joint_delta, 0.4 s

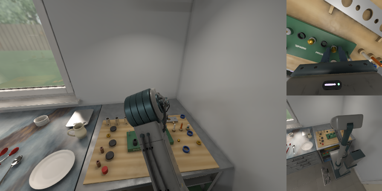R joints -33 33 -52 105 31 57 118, 542 -51 969, 1 0 -100, 50 -87 0, 27. Torso joints 500. Base. Camera 14 137 1539, 87 -13 -48, -14 -99 0

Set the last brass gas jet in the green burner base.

R503443491474436552427500 B500500500
